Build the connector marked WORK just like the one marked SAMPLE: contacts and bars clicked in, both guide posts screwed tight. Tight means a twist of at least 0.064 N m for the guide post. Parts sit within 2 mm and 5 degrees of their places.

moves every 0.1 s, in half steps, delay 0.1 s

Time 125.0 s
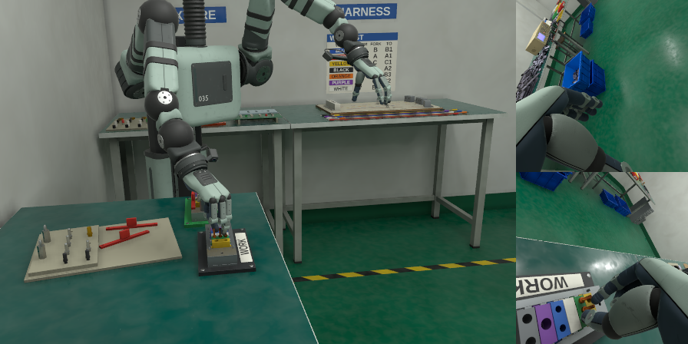C516 R482585461506600493567491426004t512527605i513551606m506536562r492534555e448486525 L581543588499600501434499575081t513510603i518411604m503411605r489410602e510457619

Rr500500501
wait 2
R500494502
R500488502
R500480502
R496476504
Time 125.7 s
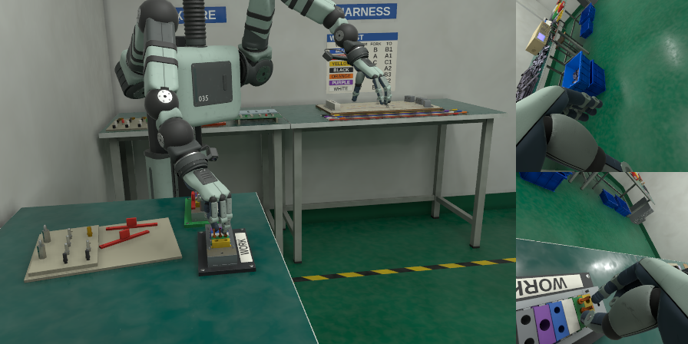C516 R482584461506600493567491426005t512527604i513552606m506536563r492534555e447486525 L581543588499600501434499575081t513510603i518411604m503411605r489410602e510457619

R476484505500498500500
R452494505500496500500t500499500i499501500
R426500506500494500500t500498500i499502500
R407502507500494500500i500502500
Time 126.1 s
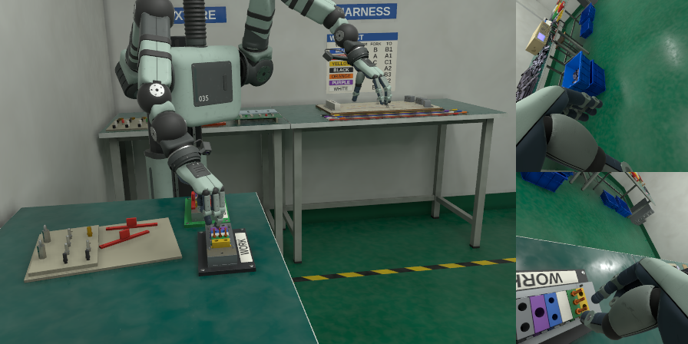C516 R475581462506600493568491427005t512526604i513552606m506536563r492534555e442482525 L581543588499600500434499575081t513510603i518411604m503411605r489410602e510457619

R398502507500492500500
R398502507500492500500
R397502509500492500500
R397502509500492500500
